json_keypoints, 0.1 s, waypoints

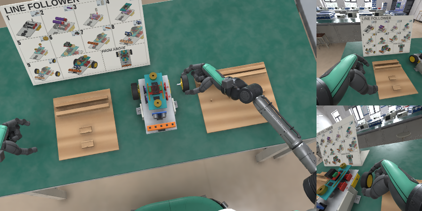R 572 -111 63, 1 82 -58, 100 -2 0, 33, tips 15 14 124, 14 78 125, 6 45 62, -10 42 56, -22 42 51. L 456 389 158, 10 -57 -81, -98 -18 0, 46, tips 15 -5 124, 15 -88 125, 6 -44 74, -10 -40 66, -21 -39 60. Base. Camera 171 58 1136, 30 -5 -95, -18 -98 0
{"right": {"points": [570.2, -208.8, 132.0, 545.1, -110.4, 62.9, 598.2, -111.2, 62.7], "thumb": [15.1, 13.6, 124.2], "index": [14.4, 78.1, 125.0], "middle": [6.4, 45.2, 62.3], "ring": [-10.5, 42.2, 55.8], "little": [-22.2, 41.6, 50.7]}, "left": {"points": [443.1, 458.0, 254.9, 423.2, 383.1, 157.6, 487.9, 395.1, 157.4], "thumb": [14.7, -5.0, 124.0], "index": [14.9, -87.9, 125.1], "middle": [6.4, -43.7, 74.0], "ring": [-9.8, -40.1, 65.9], "little": [-21.5, -39.3, 59.7]}, "base": [0.0, 0.0, 0.000]}

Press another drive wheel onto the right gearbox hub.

{"right": {"points": [569.6, -196.5, 122.3, 552.4, -98.1, 53.0, 591.0, -99.0, 52.9], "thumb": [16.2, 33.6, 121.1], "index": [16.7, 58.7, 121.3], "middle": [6.4, 44.4, 63.0], "ring": [-10.2, 42.1, 56.0], "little": [-21.7, 41.5, 51.0]}, "left": {"points": [443.1, 457.3, 255.0, 423.4, 382.3, 157.7, 487.7, 394.3, 157.4], "thumb": [14.4, -4.7, 124.0], "index": [14.5, -88.3, 125.1], "middle": [6.5, -43.7, 74.1], "ring": [-9.8, -40.1, 65.5], "little": [-21.3, -39.4, 59.7]}, "base": [0.1, -0.3, -0.001]}
